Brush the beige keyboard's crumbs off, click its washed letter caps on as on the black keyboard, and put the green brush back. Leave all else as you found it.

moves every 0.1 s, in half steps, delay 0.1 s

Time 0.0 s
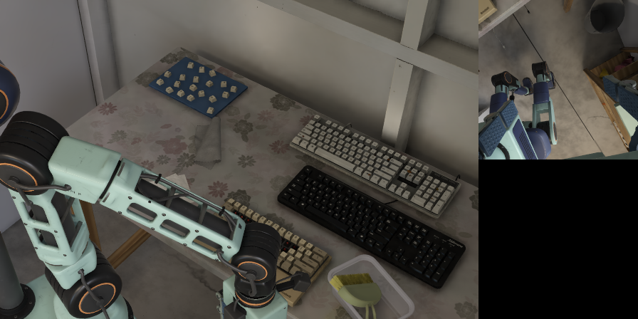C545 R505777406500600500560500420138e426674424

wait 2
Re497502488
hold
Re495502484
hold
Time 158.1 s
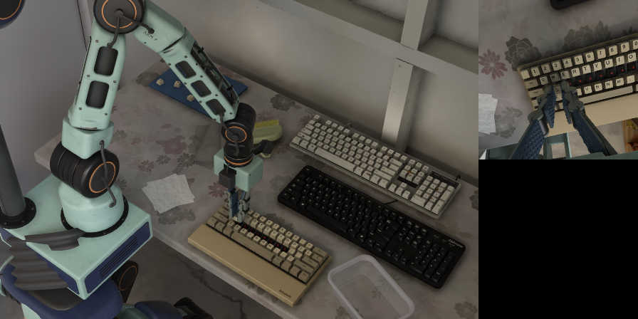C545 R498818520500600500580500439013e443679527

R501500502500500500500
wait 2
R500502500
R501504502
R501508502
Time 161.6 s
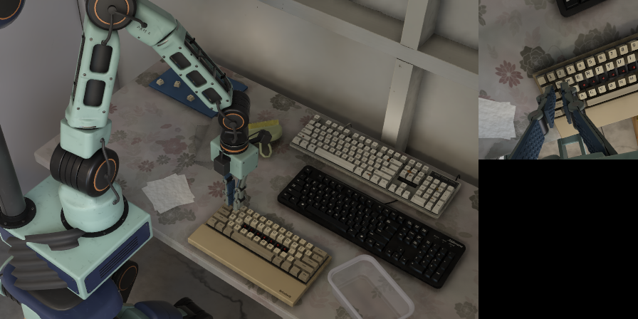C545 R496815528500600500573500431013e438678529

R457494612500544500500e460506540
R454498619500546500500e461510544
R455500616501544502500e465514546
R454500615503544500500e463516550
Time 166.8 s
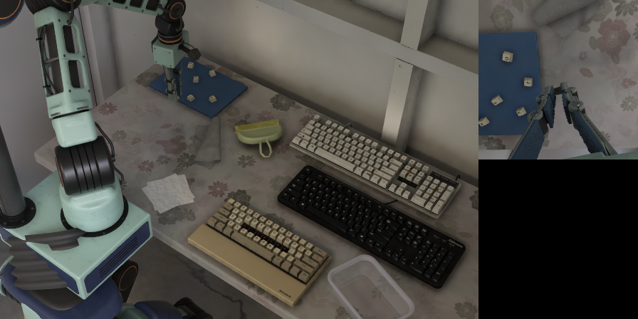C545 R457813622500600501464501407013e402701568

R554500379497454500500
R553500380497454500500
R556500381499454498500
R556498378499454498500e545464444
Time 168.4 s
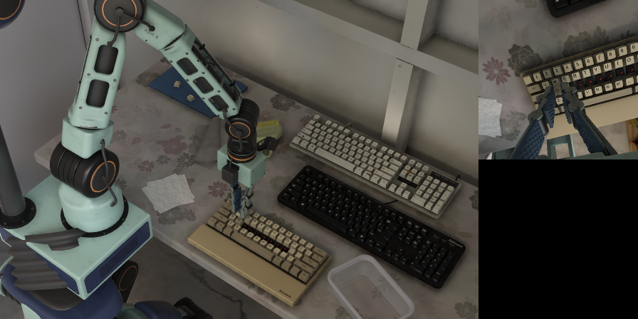C545 R501817521499600500578501437013e443680529

R507506482499496498500
R501502494
hold
hold
R503502500
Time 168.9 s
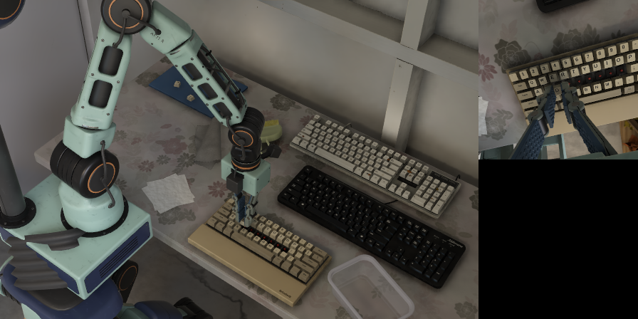C545 R502818517500600500580500439013e447681528

R503504500
R503508500
R502510499
R500510500
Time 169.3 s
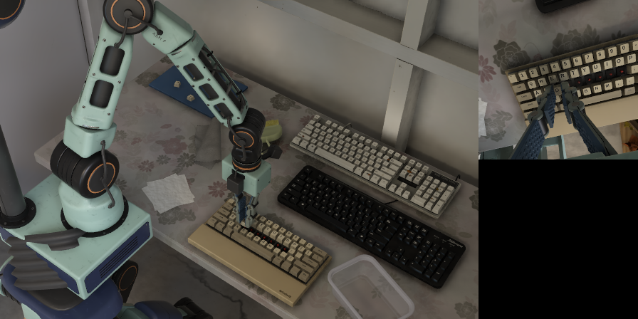C545 R503819517500600500580500439013e448681529

R500508500500500500510
R500504500500500500507
hold
hold
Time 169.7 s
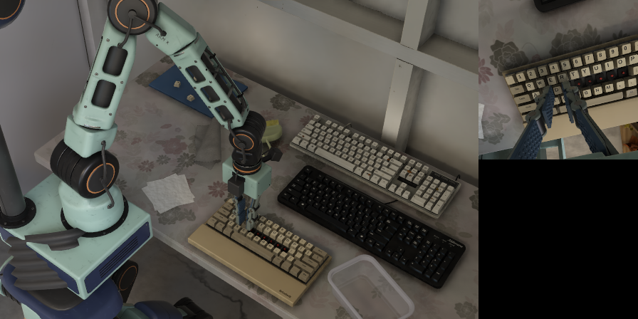C545 R503820517500600500580500439020e449682530

hold
R498496501
R500492500500500500480
R500494500
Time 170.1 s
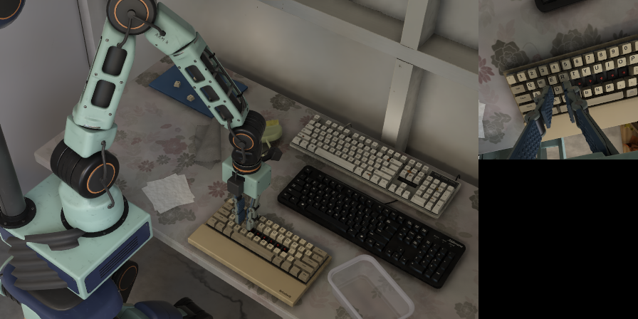C545 R503820517500600500580500439019e449682529

hold
hold
hold
R502508499
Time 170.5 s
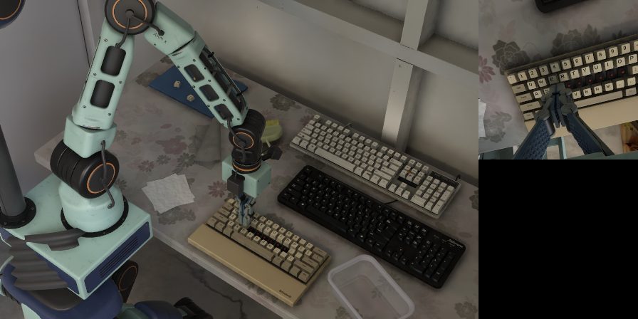C545 R503819517500600500580500439000e448681529

R500516500
R500518500
R500516500
R500518500
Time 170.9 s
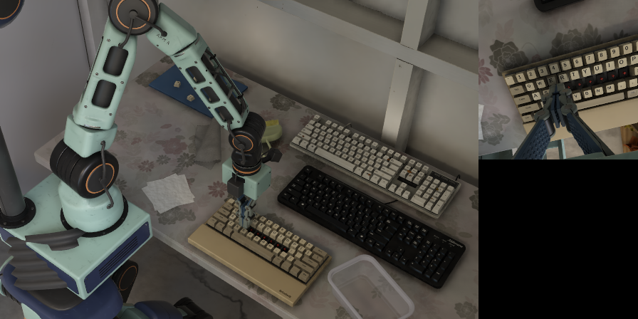C545 R503821517500600500580500439000e450682530

hold
hold
R500510500
R500502503
R497488510500498500500
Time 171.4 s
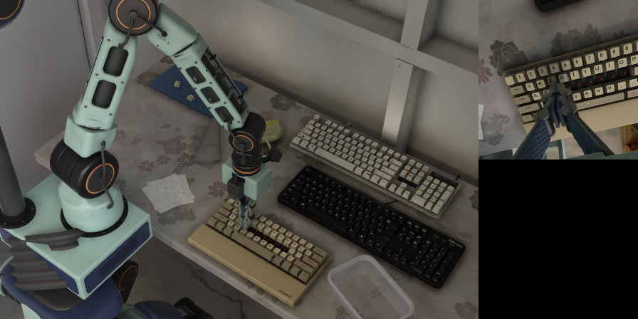C545 R503821517500600500580500439000e450682530

R494474525500496500517e470488500
R488466547500496500500e458486504
R483468570500494500500e455486504
R475478594500490500500e460490510
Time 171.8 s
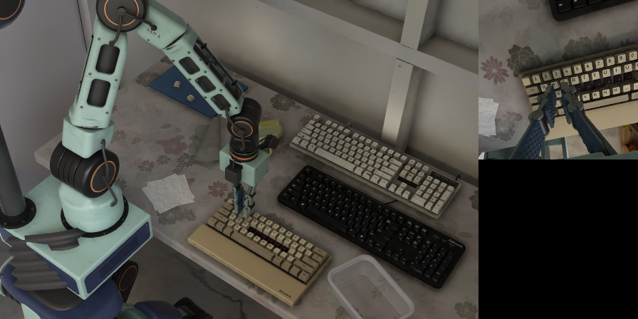C545 R501815525500600500581500442018e444680530

R473488610500488500500
R470494620500486500500
R468498621501486502500
R469500618501488502500
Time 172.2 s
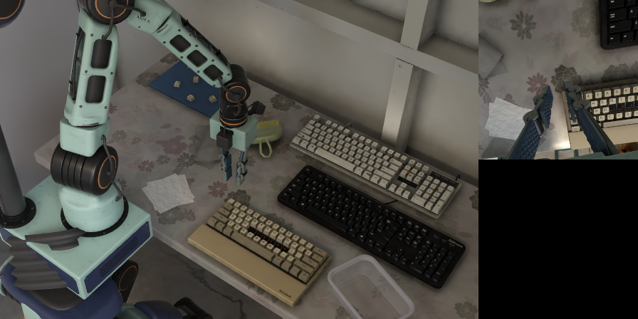C545 R495813549500600499586499450023e436679534

R470502617503488500500
R469502618503486500500
R468500621503486500500e481522552
R470500620500488500500
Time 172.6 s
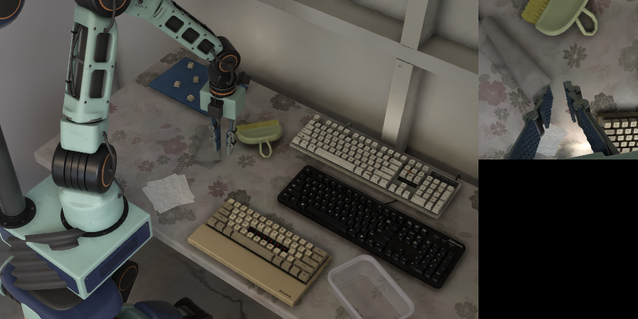C545 R488813576500600500591500459023e433682543

R470500620500488500500
R470500620503488500500
R470500617503488500500
R470500617503486500500
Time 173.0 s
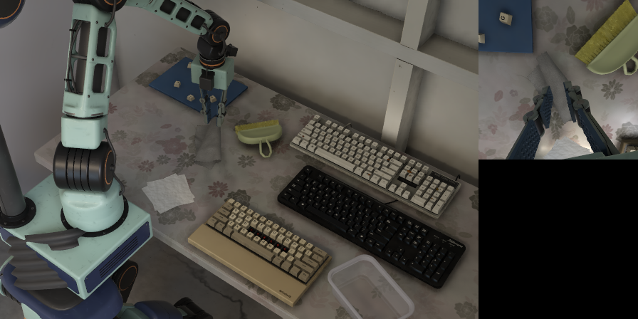C545 R482813602500600499594500467023e429689556

R472502619503486500500
R470500617502488499500
R470502620502488499500e490556557
R472510619503488500500e496564561
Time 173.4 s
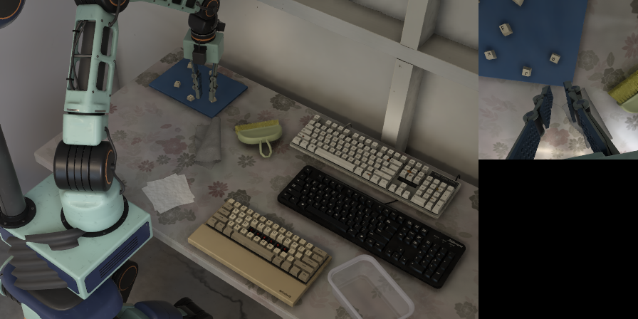C545 R475813628500600499597499477023e427698567

R472520613503490500500
R476528601503492500500
R481530582503494500500
R489526558
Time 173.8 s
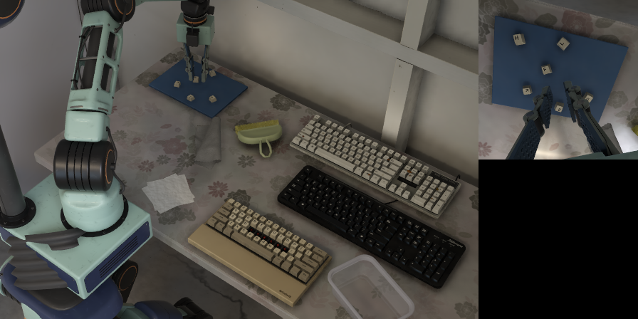C545 R470817650500600499599500483023e427714580

R494518535502498499500
R498508517
hold
hold
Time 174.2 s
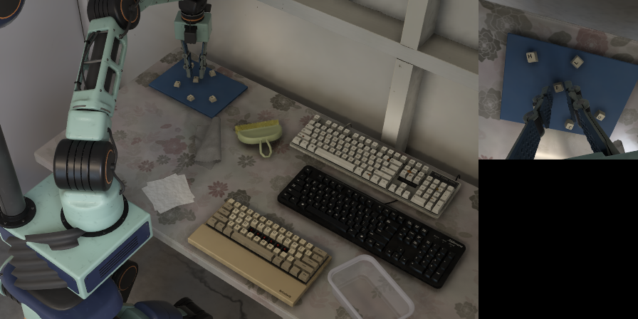C545 R468821659501600500599499485023e428722585

hold
R502502499
R502506499
R499510498500502500500
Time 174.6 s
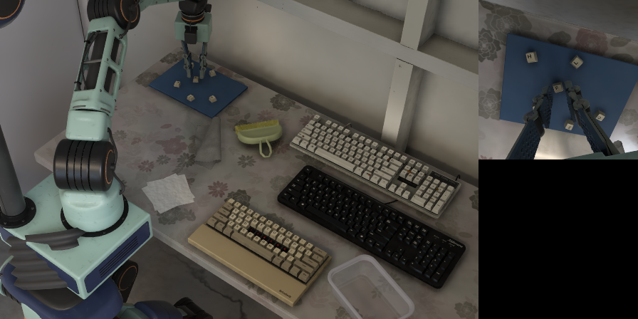C545 R468821659500600500599500485023e428722585

R499512498
R500512500
R500508500
R500504500
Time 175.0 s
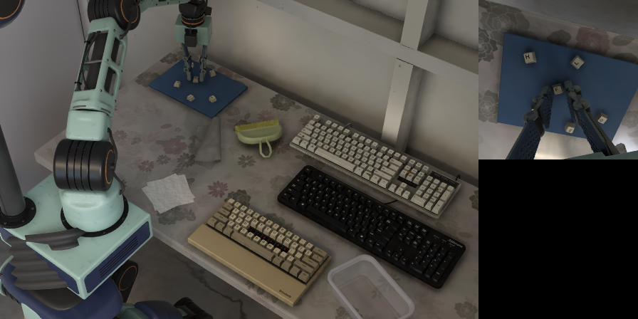C545 R468823658500600500599500484023e429723586

hold
R500500500500500500477
hold
hold
hold
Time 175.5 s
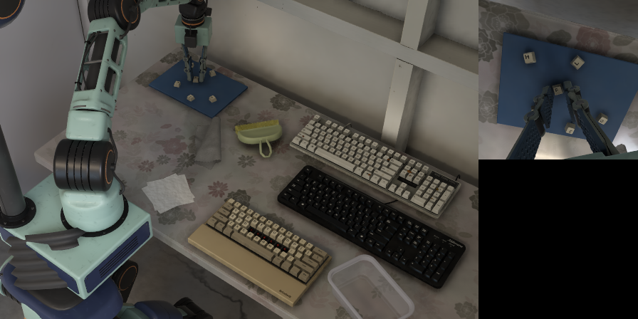C545 R468824658500600500599500484018e429723586

hold
hold
hold
hold
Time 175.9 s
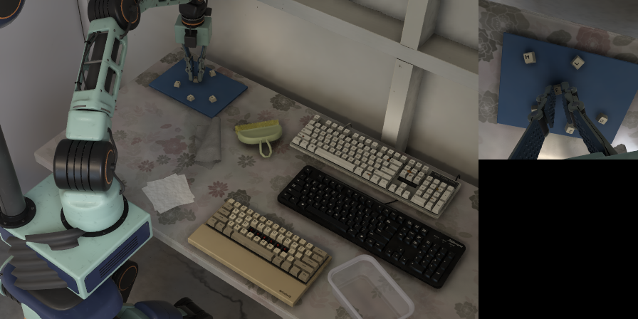C545 R468824658500600500599500484013e428723586

R500496500
R500490500
R502482496
R504474489
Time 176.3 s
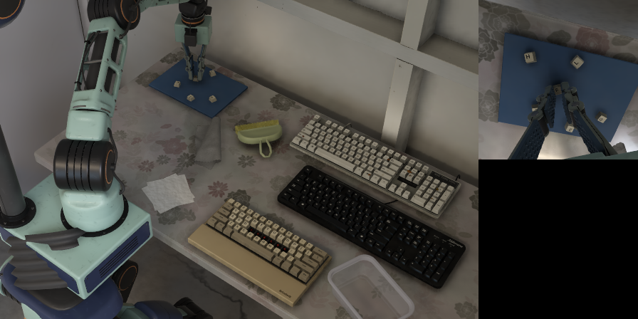C545 R468822658500600500599500484013e428723585

R509468468500504500500
R514466445500506500500
R522472419498508501500
R529478396498510501500e492432449
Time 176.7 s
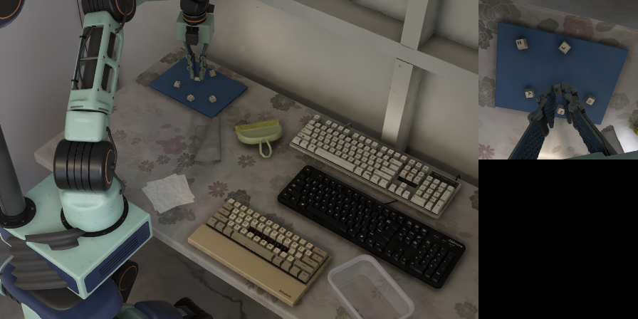C545 R470815649500600501598500481013e427714581

R534486382500512500500
R532492376500514500500
R534498375497514500500
R535500374496512501500
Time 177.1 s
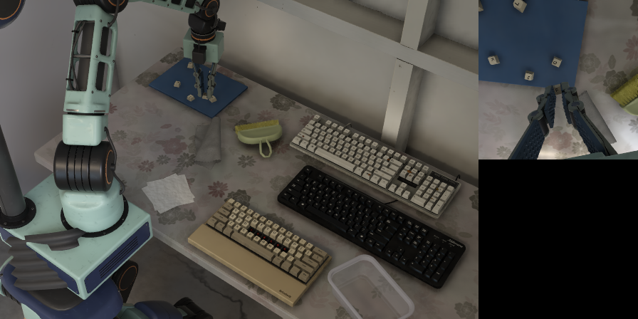C545 R477813623500600502596500472013e427699568

R535500374497512500500
R534500375498514501500
R534500375498514501500e513468450
R536500375497512500500e512472453
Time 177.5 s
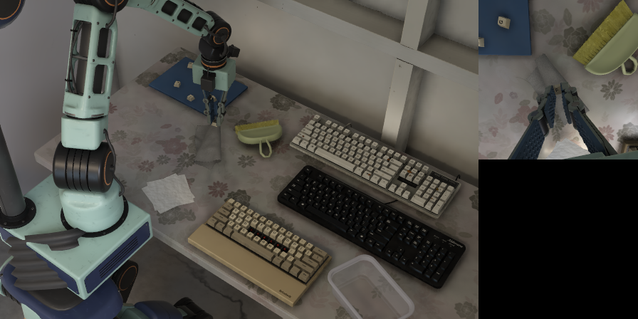C545 R485813595500600501593501463013e430689555

R536500375497512500500e514476452
R535500376497514500500e517480452
R533500378498514501500e518482454
R535500376500512500500e519484458
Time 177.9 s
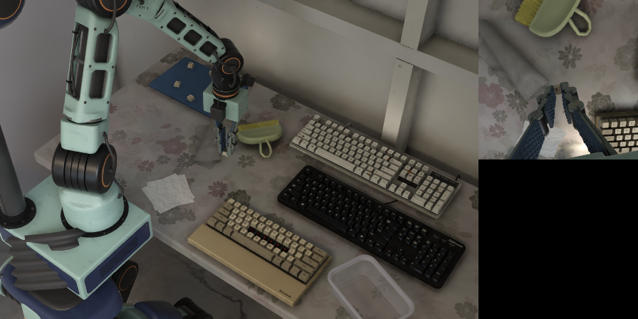C545 R492813568500600501589500453013e433683543

R535500376497512500500e521488462
R534502375497514500500e524492465
R535506376497512500500
R534510382499510498500
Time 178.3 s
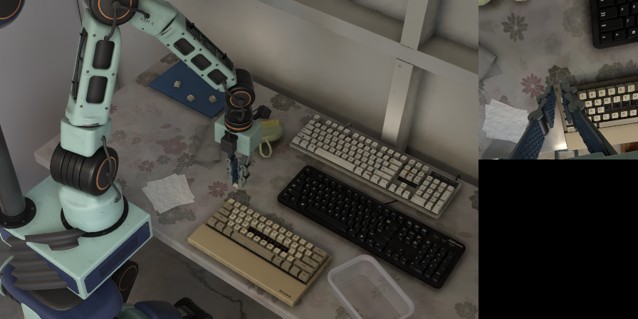C545 R499813540500600501584501445013e438680534

R531516392499510498500
R526520408497508500500
R518518437
R511512462
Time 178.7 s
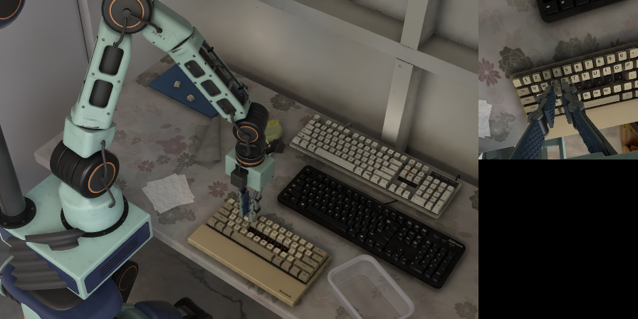C545 R505817518500600501580500440013e447681529

R507506482
hold
R501500502500502500500
hold
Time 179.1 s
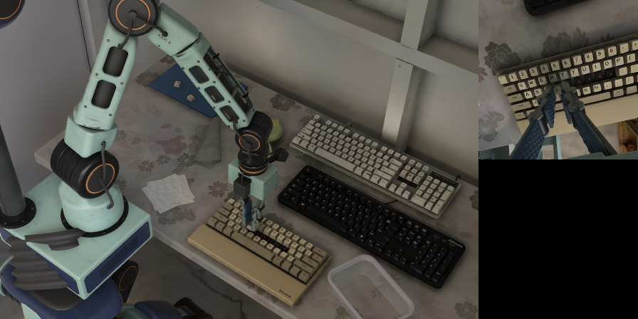C545 R506818514500600500580500440013e450682529

hold
hold
R500504500
R500508500
R502512499
